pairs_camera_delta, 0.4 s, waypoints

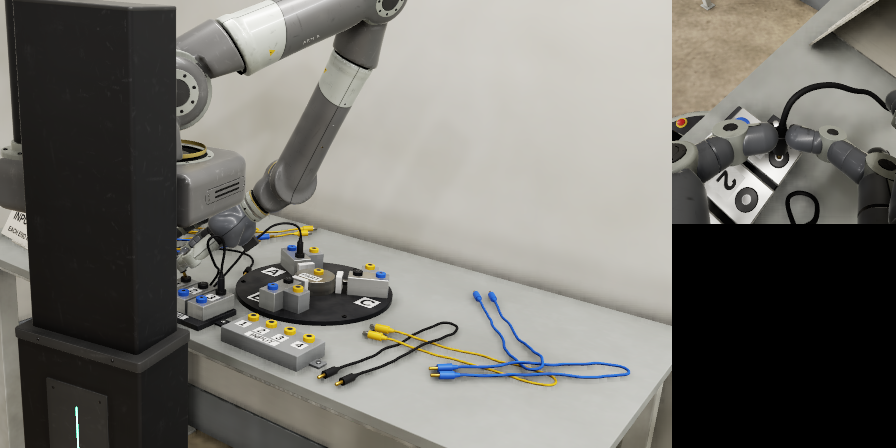R -311 71 1574, -81 55 21, 1 -33 94, 5, tips 0 -17 159, 30 95 176, 0 11 161, -30 94 176. Base. Camera 636, 6 -95 -30

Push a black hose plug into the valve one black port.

position x=+15 y=+5 z=+2 rotation rx=+0.1 ry=+0.0 rz=-0.2 grip=-5 thumb thumb_x=+0 thumb_y=+19 thumb_z=-12 index index_x=+0 index_y=-1 index_z=+0 middle middle_x=+0 middle_y=-29 middle_z=-21 ring ring_x=+0 ring_y=+0 ring_z=+0 | base forward=+0 left=+0 turn_left=+0.0
